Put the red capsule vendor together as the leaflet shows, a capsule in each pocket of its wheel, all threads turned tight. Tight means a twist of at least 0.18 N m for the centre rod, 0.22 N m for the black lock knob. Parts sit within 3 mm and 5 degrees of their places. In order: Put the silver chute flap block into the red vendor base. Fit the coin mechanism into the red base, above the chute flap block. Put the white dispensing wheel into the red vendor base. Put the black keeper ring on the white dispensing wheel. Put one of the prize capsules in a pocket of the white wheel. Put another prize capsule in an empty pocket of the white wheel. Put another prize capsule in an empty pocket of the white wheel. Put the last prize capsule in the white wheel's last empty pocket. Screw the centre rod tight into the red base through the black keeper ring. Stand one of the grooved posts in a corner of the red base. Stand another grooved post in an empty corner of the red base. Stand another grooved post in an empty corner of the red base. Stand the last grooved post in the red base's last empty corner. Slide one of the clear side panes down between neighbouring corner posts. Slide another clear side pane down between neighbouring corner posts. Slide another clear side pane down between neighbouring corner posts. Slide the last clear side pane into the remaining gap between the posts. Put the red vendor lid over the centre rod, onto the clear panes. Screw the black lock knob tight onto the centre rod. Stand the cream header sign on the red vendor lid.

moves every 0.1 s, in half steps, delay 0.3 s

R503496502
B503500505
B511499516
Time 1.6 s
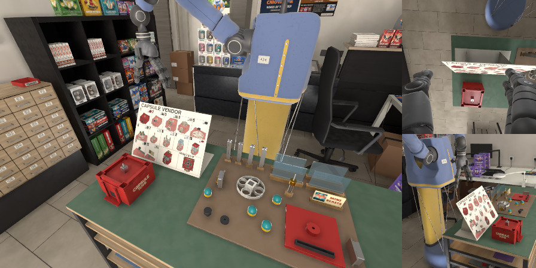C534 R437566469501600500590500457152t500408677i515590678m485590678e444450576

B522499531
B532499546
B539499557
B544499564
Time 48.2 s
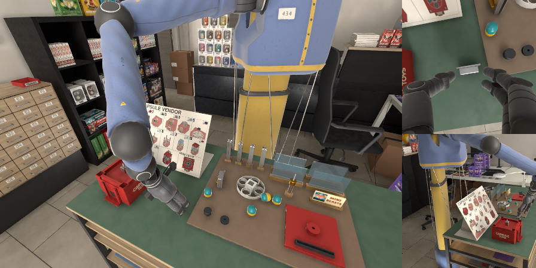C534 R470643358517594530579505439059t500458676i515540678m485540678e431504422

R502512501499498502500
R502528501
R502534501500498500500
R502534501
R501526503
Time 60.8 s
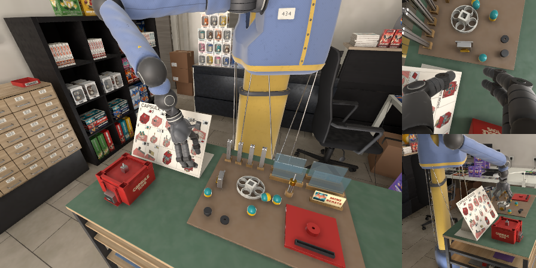C534 R492622395533594496469506405059t500458677i515540678m485540678e406490477

R547546505499508497500
R527540503
R512526503
R507514504
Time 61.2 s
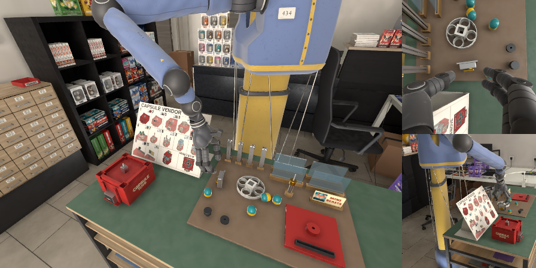C534 R511631396532594491456507411059t500458677i515540678m485540678e410495464

R502506504
hold
hold
hold
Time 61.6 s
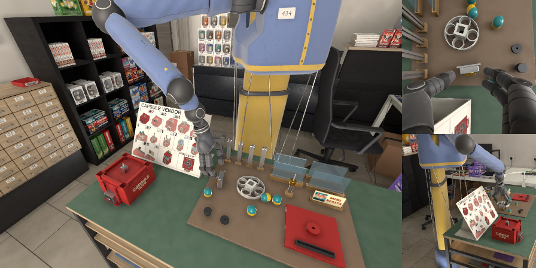C534 R513637396533594490455507411059t500458677i515540678m485540678e411498461

R502498501
hold
R502500501
hold
R502498501
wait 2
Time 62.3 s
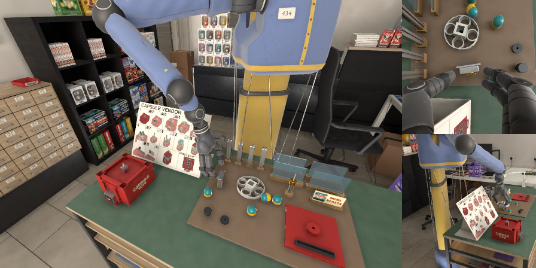C534 R513637396533594490455506411059t500458677i515540678m485540678e411499461

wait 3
R503512502
R504528505
R502536504
R502534501498502499500
R502526501
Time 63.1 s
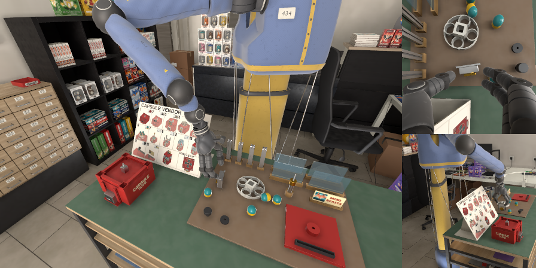C534 R513638395533594490455506411059t500458677i515540678m485540678e411499460

R502516504
R502508504
R501504503t500504500i500495500m500496500
R502500501t500510500m500490500
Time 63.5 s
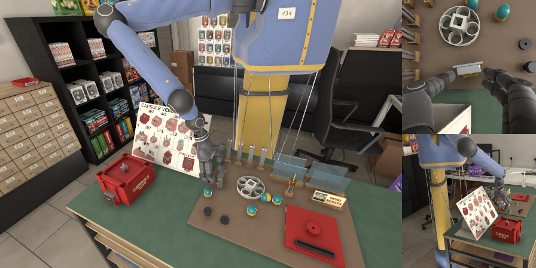C534 R513646395533594490454507411059t500458677i515540678m485540678e413503458

Rt500506500i500495500
Rt500505500i500494500m500495500
Rt500501500i500499500m500501500
Rt500512497i500491498m500494498
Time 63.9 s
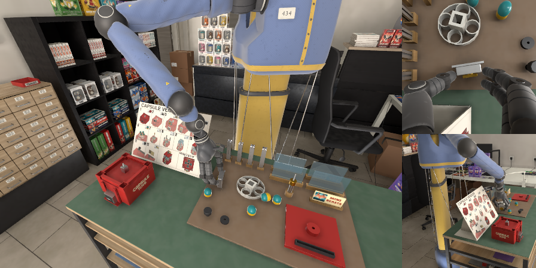C534 R513648396533594490454506411052t500462677i515537678m485536678e413504458

R502498501t500522493i500484495m500486496
Rt500527491i500479494m500481495e501496496
R502494501t500521493i500479494m500488497
R498478496t500517495i500478495m500495499
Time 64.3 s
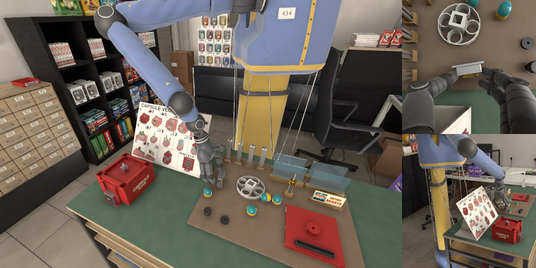C534 R513648396533594490454506411045t500466677i515535679m485531678e413504458

R493460493500498500500t500511497i500480496m500502501
R482446481500492500500t500507498i500483496m500506502
R470438465500486500500t500505499i500485497m500508503
R451436448500476500500t500503499i500487497m500507502
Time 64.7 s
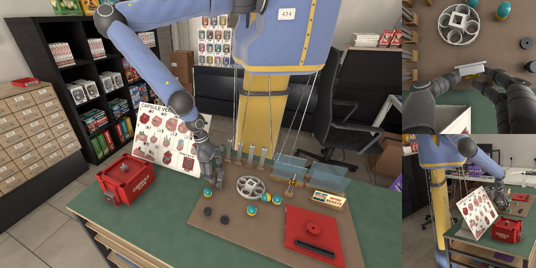C534 R513646395533594489454506411032t500472675i515539679m485515673e413502458

R438438432502464501500i500488498m500505502e502466482
R427444419502454501500t500504499m500504501e510472463
R422450412500448500500t500506498i500487497m500501500e518476445
R419456409500444500500t500508498i500486497e527478424
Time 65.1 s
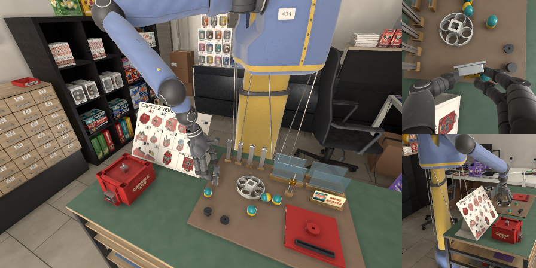C534 R505634388534594493464506407038t500470676i515538679m485522676e411497461

R415458407502442501500t500509498m500498499
R415462407502440501500t500510497i500486497m500498499
R415464407501440503500
R417466405501442503500t500510498m500499500e570476378
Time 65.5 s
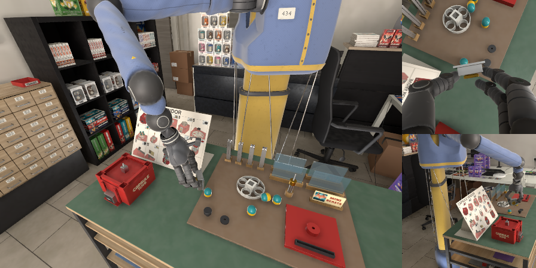C534 R488624370535593506502506400040t500468676i515536678m485524677e414491451

R417470408501442503500t500509498e583474373
R419476409498446503500e589480374
R421486413498452503500i500487497e600492377
R429498426499462504500t500508498i500488498m500501500e603512386
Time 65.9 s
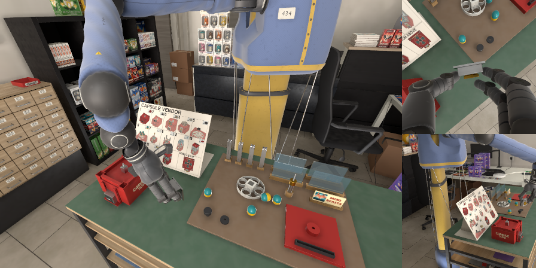C534 R468617350530593521544505411038t500469676i515537678m485523676e425486429

R443508438499474504500e600530401
R460514456499484504500t500507499e585534424
R475518473499490504500t500507498i500487497
R488516489
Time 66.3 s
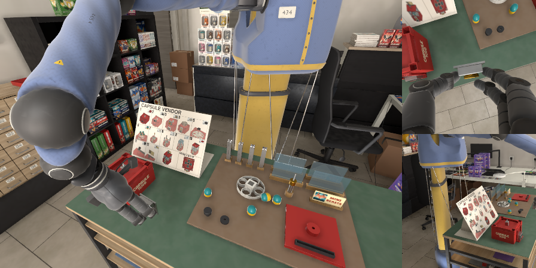C534 R450615331522593529572505431038t500469676i515537678m485522676e443483405

R497508498t500507498i500489498m500501501
R501504503
Ri500488497
R503498502
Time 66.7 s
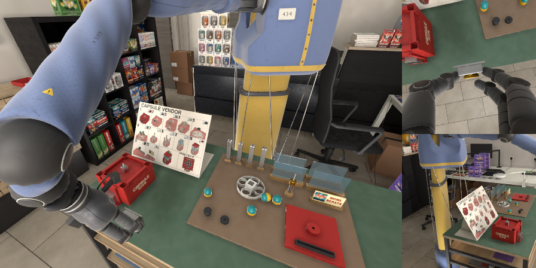C534 R443619324519593531578505437039t500469677i515537679m485523676e454488395

Rt500506499i500489498
hold
hold
Rt500506498i500490498m500501500
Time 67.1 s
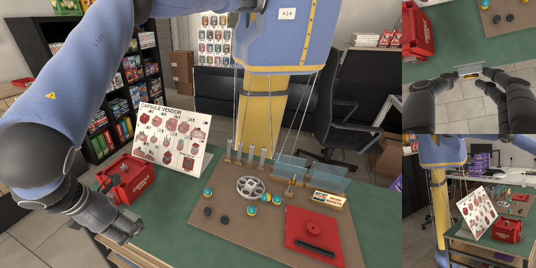C534 R443620323518594530578506437039t500469677i515536678m485524677e455489394

R503494507 B497496500
Rt500505498i500491498 B491489500
Ri500489498 B484482500
Rt500507498i500488497m500499499 B479476500
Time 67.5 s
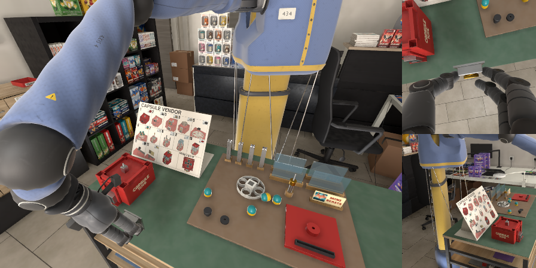C534 R443621323518594530578506437040t500468677i515536679m485524677e455489394

Rt500509498i500487497m500497499 B474470500
Rt500511497i500486497 B470466500
B467463500
B465460500
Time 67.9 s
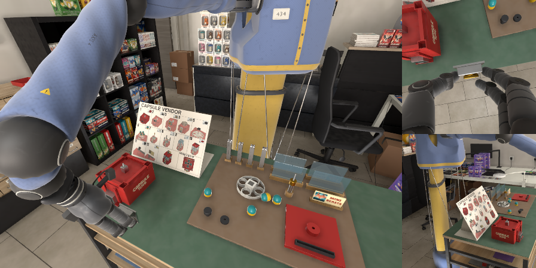C534 R436621330517594531578506438040t500468676i515536678m485525677e447489402

Rt500509498i500487497 B465460500
Ri500488497 B466461499
Rt500508498 B468463499
Rm500501500 B471468500
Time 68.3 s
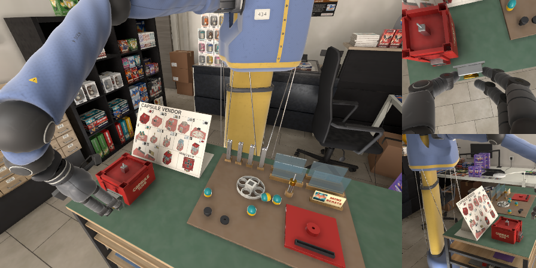C534 R420620344518594530578506438039t500469676i515536678m485523676e432489416

Rt500507498 B476473500
B482479499
B488486500
Rt500508498i500487497 B494493500
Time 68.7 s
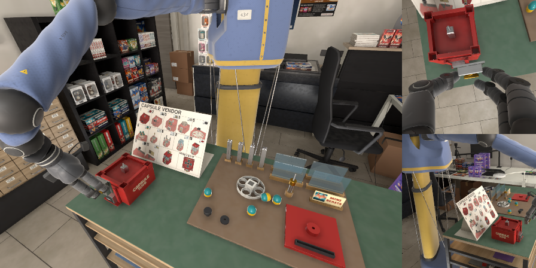C534 R404621359518594530578505437039t500469676i515536678m485523676e417489430

Rt500509498m500499500
hold
hold
Rt500508498
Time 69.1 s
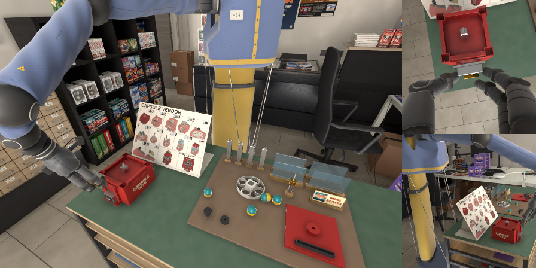C534 R398620365518594530578505437039t500468676i515536678m485523676e410489435

Ri500488497m500501500
Rt500507498
Ri500489498
Ri500488497
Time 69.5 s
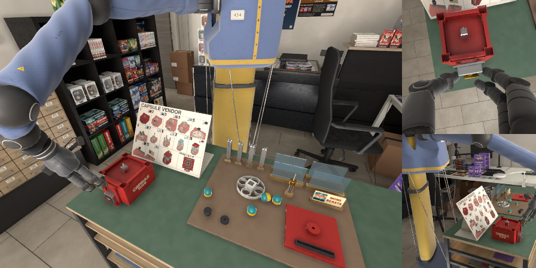C534 R398621365518594531578506437039t500468676i515536678m485523676e410489436

Rt500508498i500487497
hold
R502494504
hold
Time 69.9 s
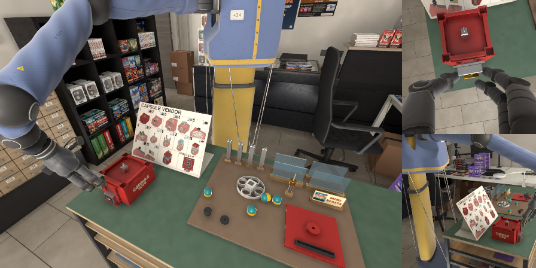C534 R397620365518594530578506437039t500468676i515536678m485524676e410489436

hold
hold
hold
hold
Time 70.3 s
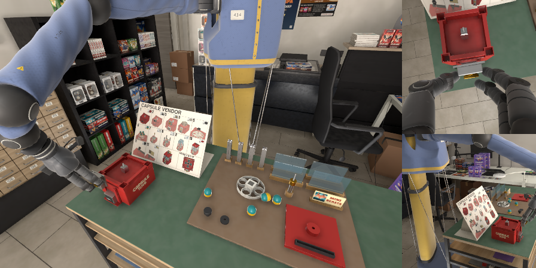C534 R398620364518594530578506437039t500468676i515536678m485524676e410489436

R504494508
R503494509
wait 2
R507510514501502498500
R510522524502504497500
R509522526
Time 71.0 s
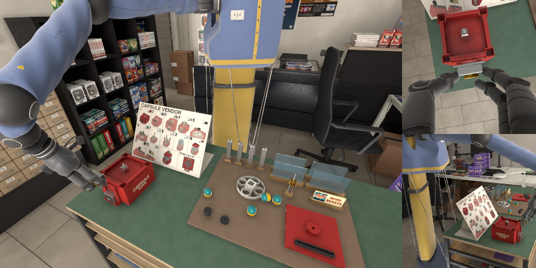C534 R398620365518594530578506437039t500468676i515536678m485524676e409488436

R507514519503502499500
R504508515503502499500
R504502508
R503498507
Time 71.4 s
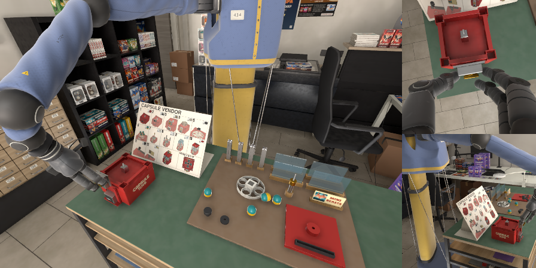C534 R399624368520593531577505436039t500468676i515536678m485524676e407491438

hold
hold
hold
hold
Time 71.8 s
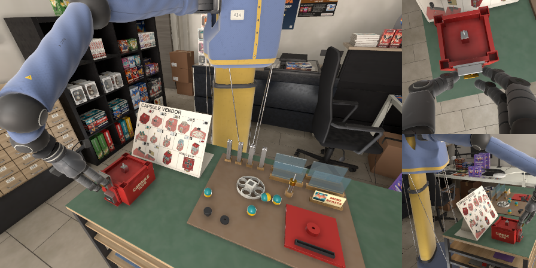C534 R399626370520593532576506436039t500468676i515536678m485524676e407492438

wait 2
R505496503505500503500
R509498501509500511500
R513500499511500512500
R508504503
R505504503
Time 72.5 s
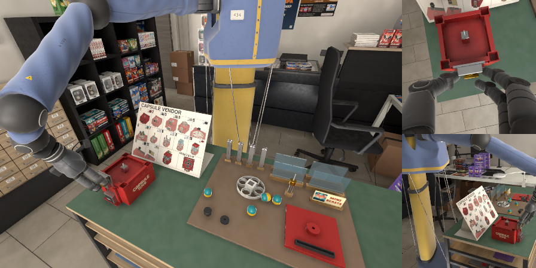C534 R399626370519592533576507436039t500468676i515536678m485524676e409492437

R503502507
R504498505498500499500
R501498506496500495500
R498500506494500491500
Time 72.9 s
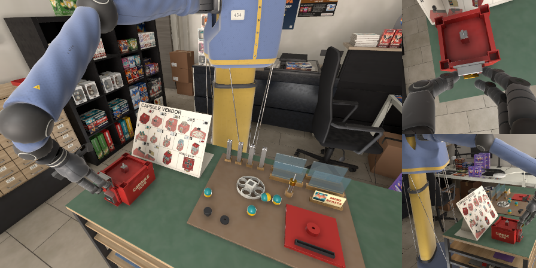C534 R400628369515591538576514436039t500468676i515536678m485524676e415495432

R497502508495500489500
R498502506496502492500
R501502506
R503502507
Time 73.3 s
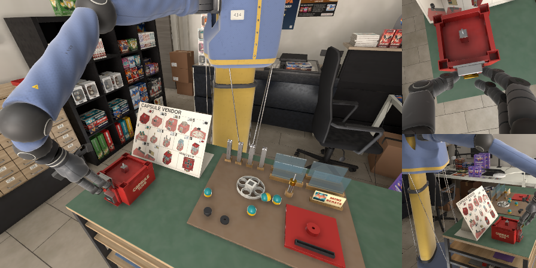C534 R400629369518592535576510436039t500468676i515536678m485524676e413495434

R504498505
hold
hold
hold
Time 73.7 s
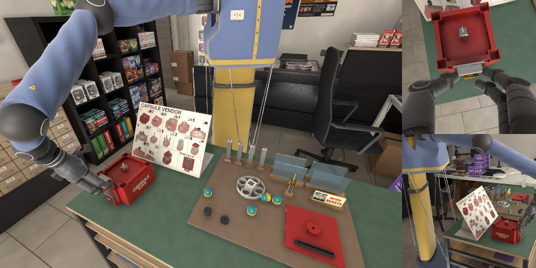C534 R399630369521592534576506435039t500468676i515536678m485524676e412496435

R504512505
R504526505
R504528505500498500500
R502520504500498500500
R503514507
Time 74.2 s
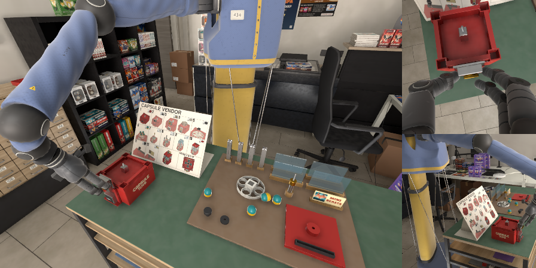C534 R399631369521592533576506435039t500468676i515536678m485524676e412498435

R503510507
R503504507
R503500507
hold
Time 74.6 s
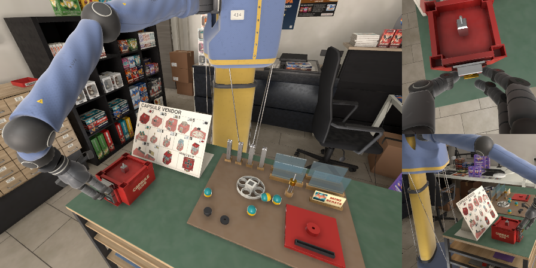C534 R399637369521592534577506436039t500468676i515536678m485524676e415503433

hold
R504498505
hold
hold
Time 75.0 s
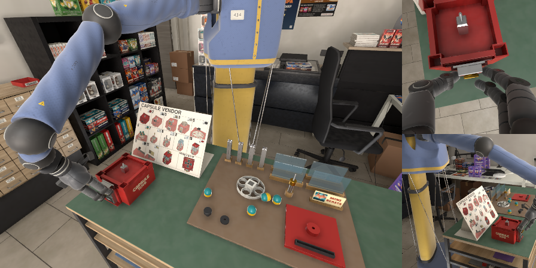C534 R399638369521592534576506436039t500468676i515536678m485524676e416504433

Rt500506499i500490498
Rt500502500i500497500
Rt500499500i500501500m500501500
Rt500498500i500502500m500502500
Rt500497500i500503500m500504500
Rt500496500i500504500m500505500
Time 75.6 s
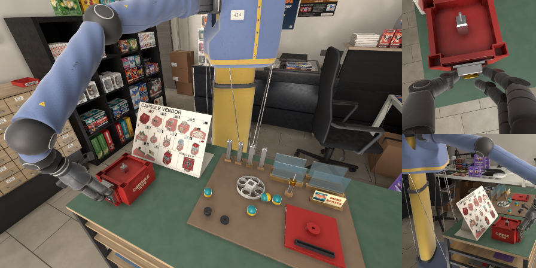C534 R399639369521592534576506436041t500467677i515537679m485524676e417504433

Rt500496500m500509501
Rt500496500i500500499m500509502
Ri500497500
Rm500504501
R504494505m500502500
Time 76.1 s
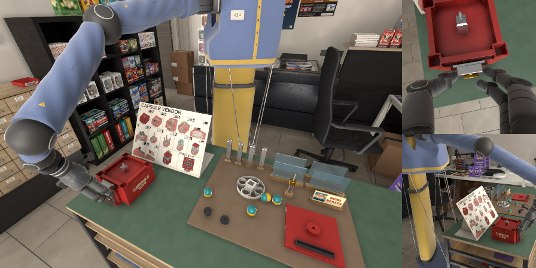C534 R399639369521592534577506436049t500464677i515541679m485529676e416504433

R502484501
R501472498m500501500
R506464499
R515462503t500501500i500499500
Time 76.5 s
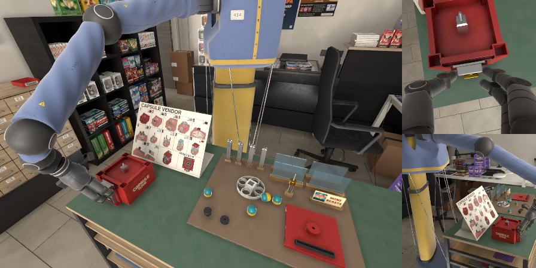C534 R399639369521592534576506436054t500461677i515538678m485536678e416504433

R536464507t500505499i500496499m500497500
R557464512t500503500i500497500m500498500e486470507
R583470517499500502500t500506499i500495499m500495499e476468515
R603476519496500502500t500500501i500499500m500499500e471476522
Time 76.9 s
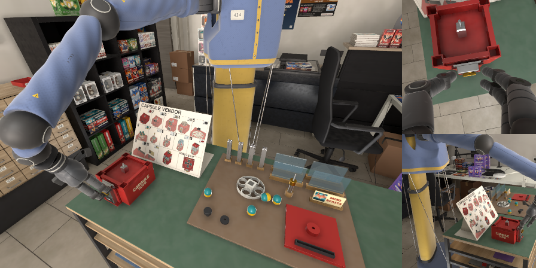C534 R400632368521592534576506436054t500461677i515538678m485537678e415499433

R616484520493500503500t500499500e472488520
R622492519493500503500e484498516
R625498519492502504500m500501500e493504507
R628500518491502503500e498506503
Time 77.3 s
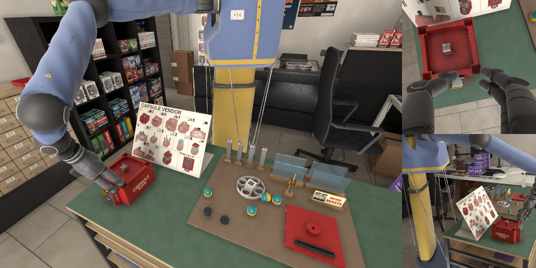C534 R417627370519593532577507436045t500466676i515533678m485533678e406490439

R628502521491500503500e505512496
R626502520489500505500e512512493
R625502522489500505500e519512486
R626500520489500502500e524514478
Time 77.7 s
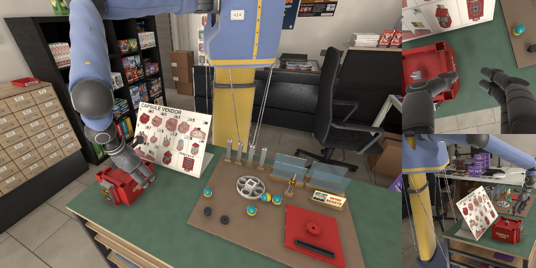C534 R444626373515595527576506435048t500464676i515534678m485534678e403489442

R626504520491500503500e535512473
R625504519489500505500
R626500517489500505500
R624506523489500505500e556522460
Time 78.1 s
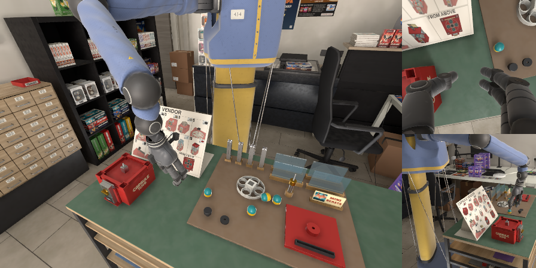C534 R471627377511598519576504435048t500464676i515534678m485534678e406490439

R626502520489500505500e561516459
R625504522489500505500e571516456
R624506520491500503500e578520456
R624512520491500503500e584526458
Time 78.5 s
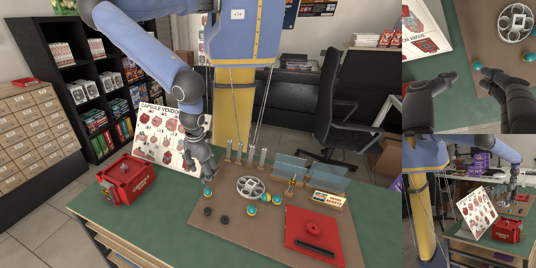C534 R499629381506599511576503435048t500464676i515534678m485534678e417493430

R619518520492500504500e590528459
R610524519493500503500e589530464
R592530514
R572534512497500501500
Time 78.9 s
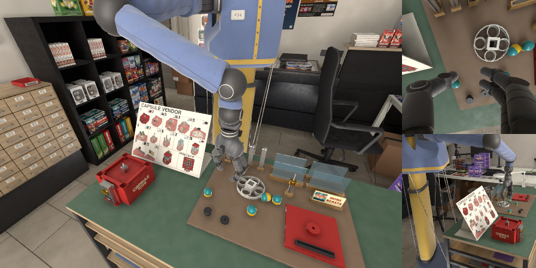C534 R526631384503600504576501435048t500464676i515534678m485534678e435497420

R547532510
R527528506
R513520506
R503512502
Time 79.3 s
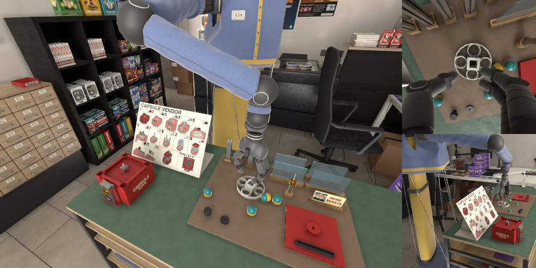C534 R546638387501600501576500435048t500464676i515534678m485534678e452504414

R502504501
hold
R503498502
hold
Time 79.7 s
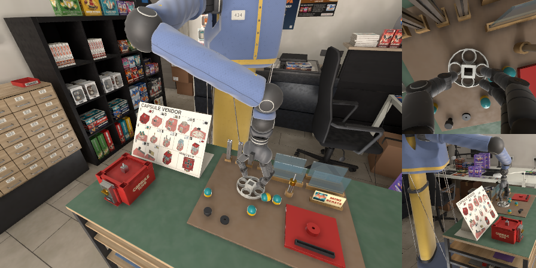C534 R550643387501600501576500435048t500464676i515534678m485534678e456508413

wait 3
R502498501
R500498500
R500498500
hold
hold
